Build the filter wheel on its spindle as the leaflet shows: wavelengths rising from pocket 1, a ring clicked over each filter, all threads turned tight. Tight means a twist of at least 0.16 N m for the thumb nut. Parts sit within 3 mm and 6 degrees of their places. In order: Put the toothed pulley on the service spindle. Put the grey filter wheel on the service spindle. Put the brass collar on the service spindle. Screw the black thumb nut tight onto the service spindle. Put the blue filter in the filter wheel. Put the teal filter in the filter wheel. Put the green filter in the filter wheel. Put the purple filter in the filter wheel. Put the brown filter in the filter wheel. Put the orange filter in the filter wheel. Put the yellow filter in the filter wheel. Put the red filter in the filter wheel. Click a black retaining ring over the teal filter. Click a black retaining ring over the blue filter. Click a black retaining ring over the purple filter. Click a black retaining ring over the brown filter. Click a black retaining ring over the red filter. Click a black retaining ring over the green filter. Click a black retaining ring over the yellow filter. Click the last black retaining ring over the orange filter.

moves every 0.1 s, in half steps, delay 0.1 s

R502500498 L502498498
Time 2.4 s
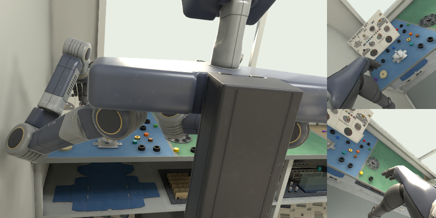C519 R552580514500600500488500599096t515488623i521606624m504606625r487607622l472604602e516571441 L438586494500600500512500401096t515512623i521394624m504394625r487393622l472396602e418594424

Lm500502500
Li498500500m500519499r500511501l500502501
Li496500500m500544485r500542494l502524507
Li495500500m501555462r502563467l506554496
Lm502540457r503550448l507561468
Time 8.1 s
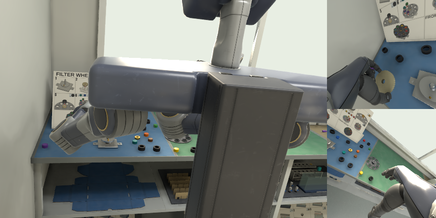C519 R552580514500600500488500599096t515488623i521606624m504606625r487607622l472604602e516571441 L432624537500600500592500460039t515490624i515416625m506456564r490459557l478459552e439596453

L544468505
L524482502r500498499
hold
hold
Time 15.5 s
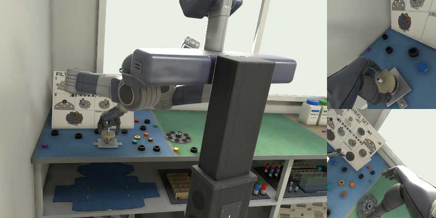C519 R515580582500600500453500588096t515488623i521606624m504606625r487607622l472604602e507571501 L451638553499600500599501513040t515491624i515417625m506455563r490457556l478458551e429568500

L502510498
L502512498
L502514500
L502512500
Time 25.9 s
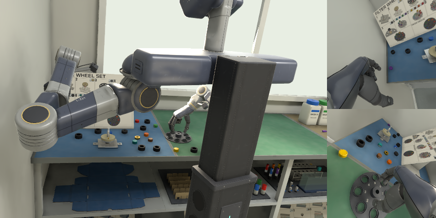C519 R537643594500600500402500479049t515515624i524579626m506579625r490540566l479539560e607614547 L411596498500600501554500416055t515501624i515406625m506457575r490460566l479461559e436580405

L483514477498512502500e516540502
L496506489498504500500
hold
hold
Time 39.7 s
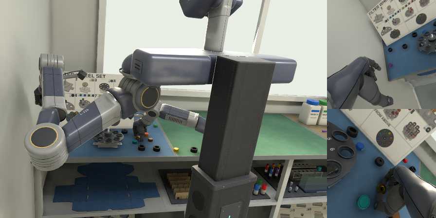C519 R484655578500600500454500589012t518527606i518565607m506543572r490541564l479539558e574619548 L408599494500600500547500412055t515501624i515406625m506457575r490460566l479461559e438585405

R500450500i501493498m500500497r500500497l501500497
R493426493m500500497r500500497l500500498e477474529
R480412483m500500497r500500497l500500498e460464536
R455418465e435458531
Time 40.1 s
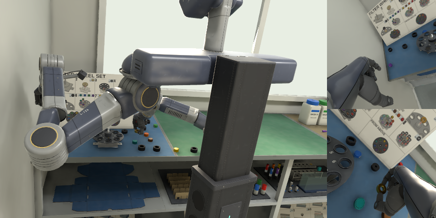C519 R482641576500600500454500589012t517528606i518565608m506543568r490540560l479539555e569614553 L408599494500600500547500412055t515501624i515406625m506457575r490460566l479461559e438585405

R429434447m500500497r500501497l500501498e414456517
R413458434e403458499
R409478430m500500497l500501498e405462486
R417490435m500501498r499501498e414466477
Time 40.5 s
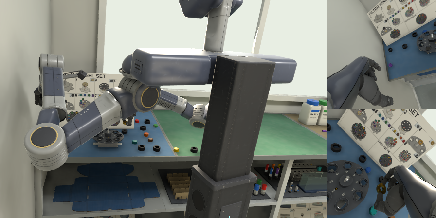C519 R464631563501600500454500589012t517528606i518565608m506543565r491541558l479540552e550605553 L407599494500600500547500412055t515501624i515406625m506457575r490460566l479461559e438585405

R429494445e429470475
R451502460
R471506475500500502500m500501499r500501499l500501499
R488504488
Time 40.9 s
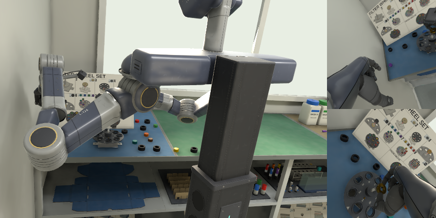C519 R452631554500600500454500589012t517528606i518565608m506545563r490542556l478541551e538600549 L408599494500600500547500412055t515501624i515406625m506457575r490460566l479461559e438585405

hold
hold
R504500501
R504504501
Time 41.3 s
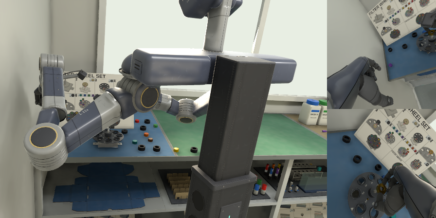C519 R451631554500600500454500589013t517528606i518565608m506545563r490543556l478542551e538600548 L408599495500600500547500412055t515501624i515406625m506457575r490460566l479461559e438585405

R504508501
R504512501
R504516499
R502518498
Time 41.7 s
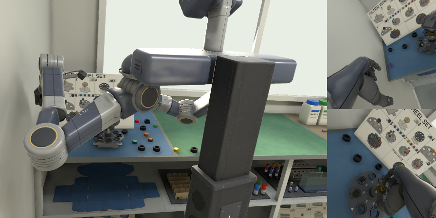C519 R451634554500600500454500589013t517528606i518565608m506545563r490543556l478542551e539602548 L408599494500600500547500412055t515501624i515406625m506457575r490460566l479461559e438585405

R502518498
R502516498
R502514498
R502510500
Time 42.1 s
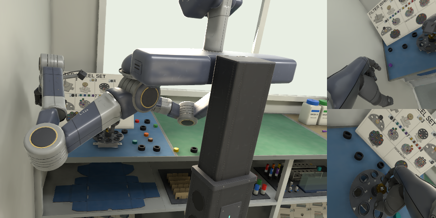C519 R451638554500600500454500589013t517528606i518565608m506545563r490543556l478542551e539603547 L408599494500600500547500412055t515501624i515406625m506457575r490460566l479461559e438585405

R504506501
hold
hold
R502498500500502500500t500503499i501494498
Rt500501499i500498499
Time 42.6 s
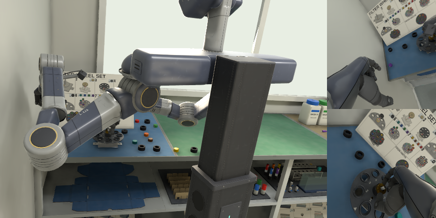C519 R451639554500600500454500589013t517528606i518565608m506545563r490543556l478542551e539603547 L408599494500600500547500412055t515501624i515406625m506457575r490460566l479461559e438585405

Rt500499500i500501500
R502498498500502500500t500498500i500502500
Rt500496501i500504500
R502492498t499495501i499504500
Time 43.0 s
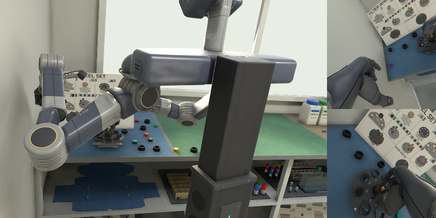C519 R451639554500600500456500590015t517526607i517567608m506545563r490543556l478542551e539603547 L408599494500600500547500412055t515501624i515406625m506457575r490460566l479461559e438585405

R504474501500498502500t499495500i499506500m500499505r500500503l500499504
R504452501500496502500t499497499m500500506r500499504l500499503
R507432507500486500500m500500506r500498507l501498505e498474524
R510420516500472500500m500500506r500499504l500500503
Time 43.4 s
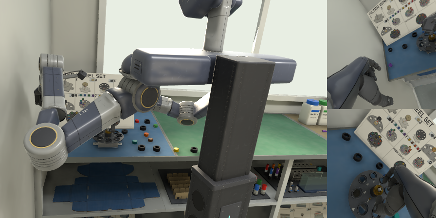C519 R451634554499600500454500589023t517521607i517573608m506544567r490542558l478541553e539602548 L408599494500600500547500412055t515501624i515406625m506457575r490460566l479461559e438585405

R519432537500458500500m500499505r500500504l500501503
R524452552500452500500m500499504r500500502l500500502
R523472550500460500500r500500502l500500502
R517486537500472500500r500500502
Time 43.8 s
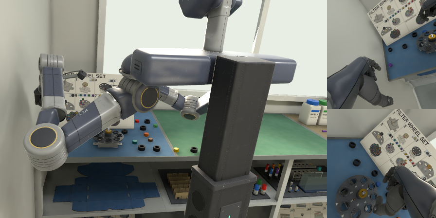C519 R455619563500600500429500570023t516520606i516574608m506544574r490541564l478540558e547598558 L408599495500600500547500412055t515501624i515406625m506457575r490460566l479461559e438585405

R509494518500484500500l501500501
R505496505r500499501
hold
Rl500499501
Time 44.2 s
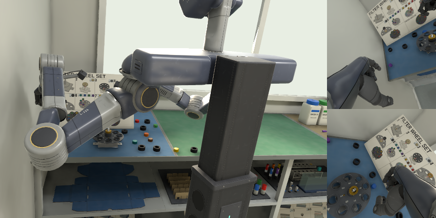C519 R456618566500600500422500563023t516520606i516574608m506544574r490541566l479540559e549598559 L408599494500600500547500412055t515501624i515406625m506457575r490460566l479461559e438585405

hold
Rt501498504i500503505m500500504
Rt502490513i501513514m499505522
Rt500479517i503524516m499528544
Rt499472511i505525509m500552543
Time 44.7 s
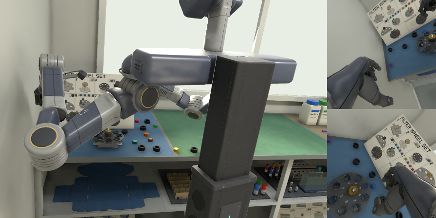C519 R456618566500600500422500563044t518510620i517589622m505549600r490540566l478539560e549598559 L408599494500600500547500412055t515501624i515406625m506457575r490460566l479461559e438585405

Rt499478504i505514503m501554526
Rt499488500i504504501m501533506
Rt499496499i503503500m501516500
hold
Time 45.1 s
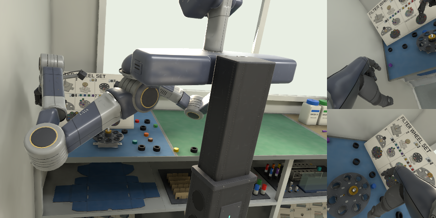C519 R456618566500600500422500563096t516488623i523603625m506601625r490540566l478539560e549598559 L408599494500600500547500412055t515501624i515406625m506457575r490460566l479461559e438585405

R502500500500498500500t499505501i501495500m500495500
R505508507500490500500t499514501i500488501m500488500
R511518518500478500500t500516501i500490500m500488500
R516530529500464502500t500513500m500488500
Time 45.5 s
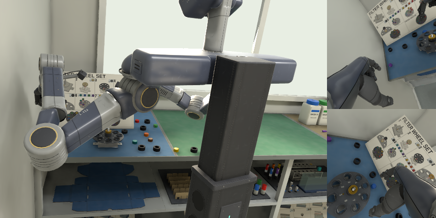C519 R457619568500600500419500559082t515498624i524594627m506596625r490540566l478539560e550598559 L408599494500600500547500412055t515501624i515406625m506457575r490460566l479461559e438585405

R518538539500454502500t500512500i500493499m500488500e543510513
R521544546500448500500t500507500i500490500m500488500
R523550548500442500500t500506500i500489500m500495500
R523552548500440500500t500504500i500496500m500495500
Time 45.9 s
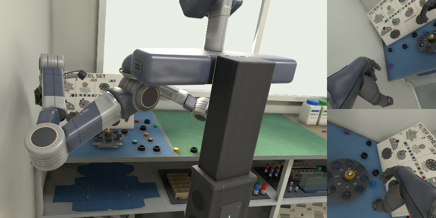C519 R461630578501600500402501521055t515511624i524583626m506581625r490540566l478539560e560601562 L408599495500600500547500412055t515501624i515406625m506457575r490460566l479461559e438585405

R521550548500442502500i500496500
R520544543500446502500i500498500m500498500
R517538535500452502500t500506499i500495499m500497499r500500498l501500498
R513534524502464500500t500501500i500499500m500499500r500501500l501500500
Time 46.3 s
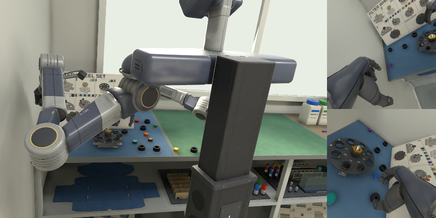C519 R465640587500600499402500481048t515515624i524578625m506578625r490540565l479539559e559599563 L408599495500600500547500412055t515501624i515406625m506457575r490460566l479461559e438585405

R510528514502476500500m500501500r500500501
R507516507m500501500l500500501
hold
hold
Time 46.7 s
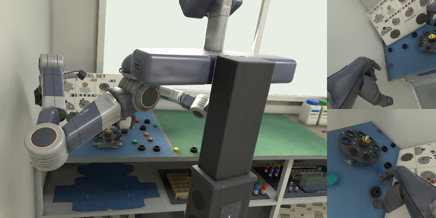C519 R466645590500600499404500471048t515515624i524579626m506578625r490540566l479539560e557598563 L408599494500600500547500412055t515501624i515406625m506457575r490460566l479461559e438585405

hold
hold
R502510498t500504500i500495500m500496500
R502522500t500505500
R504524501500498500500t500505500i500494500m500496500
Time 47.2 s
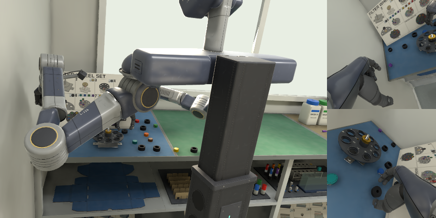C519 R466647590500600500404500471042t515518624i524575626m506575625r490540566l479539560e556598562 L408599494500600500547500412055t515501624i515406625m506457575r490460566l479461559e438585405

R504518499t500504500i500494500m500496501
R502510498t500504500i500494500m500496501
Rt500504500i500494500m500495500
Rt500504500i500494500m500494500
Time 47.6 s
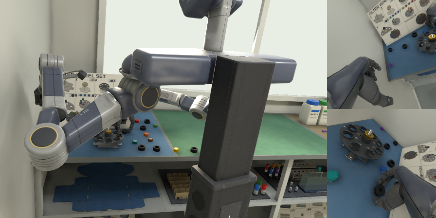C519 R466650590500600500405500470031t515523624i524568626m506570626r490540566l479539560e556599562 L408599494500600500547500412055t515501624i515406625m506457575r490460566l479461559e438585405

Rt500504500i500494500m500494500
Rt500499500i500499500m500495500
R504494499t500502499i500497499m500499499
R504476499t501511498i499494498m500496498r500500499l500500499
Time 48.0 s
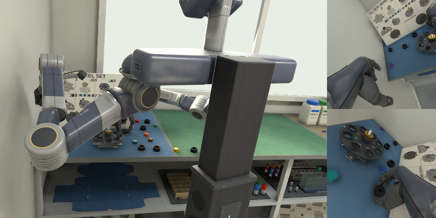C519 R466649590500600500405500470028t515522625i524565626m506565626r490540566l479539560e556599562 L408599494500600500547500412055t515501624i515406625m506457575r490460566l479461559e438585405

R502454498t502520495i499491497m500493497r500500497l500500497
R499428492500494500500t502524493i498489496m500490496l501500497e499472518
R495412479500488500500i498488496r500500497
R483412451500484500500r500500497l501501498
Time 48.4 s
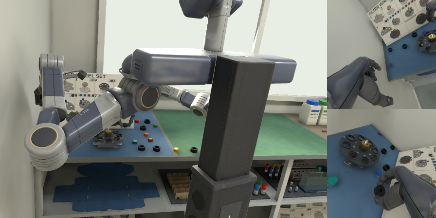C519 R465636588500600500406500466024t515526624i524564625m506565625r490540563l479539557e556594565 L408599495500600500547500412055t515501624i515406625m506457575r490460566l479461559e438585405

R471424425500482500500t502521494r500500497l500500498
R462452403500482500500r500500497l500500498
R459478395500484500500r500500497l500500498
R461494399500484500500
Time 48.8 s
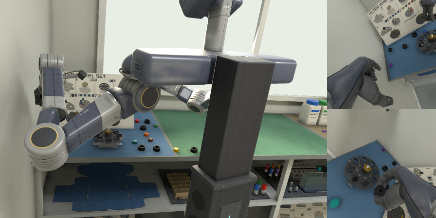C519 R457625568500600500411500454024t515526624i524564625m507565625r490540560l479540554e550592563 L408599494500600500547500412055t515501624i515406625m506457575r490460566l479461559e438585405

R467500412500486500500t503522494r500501498l500501498e470498483
R478508434498490500500
R486510459498494502500
R495508481r499501499l500501499
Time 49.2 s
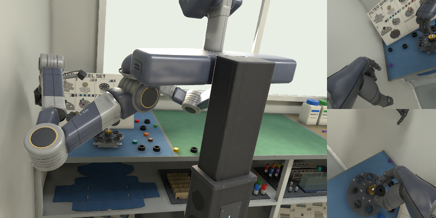C519 R451626554500600500415500447024t515526624i524564625m507565625r491541558l479541552e545593560 L408599494500600500547500412055t515501624i515406625m506457575r490460566l479461559e438585405

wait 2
Rr500501499
hold
R503504496
R503508496
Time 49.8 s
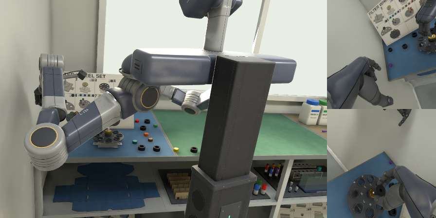C519 R450627553500600499415500447024t515526624i524564625m507565625r490542556l478541551e545593560 L408599494500600500547500412055t515501624i515406625m506457575r490460566l479461559e438585405

R504510499
R504510499
R502510498
R502510498
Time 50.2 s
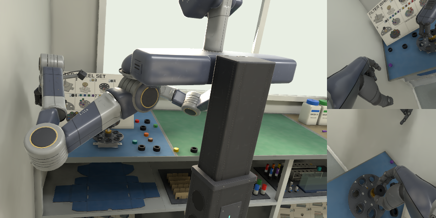C519 R451629553500600499415500447024t515526624i524564625m507565625r490542556l478541551e545595559 L408599494500600500547500412055t515501624i515406625m506457575r490460566l479461559e438585405

R502508500
R502506500
hold
R504500499
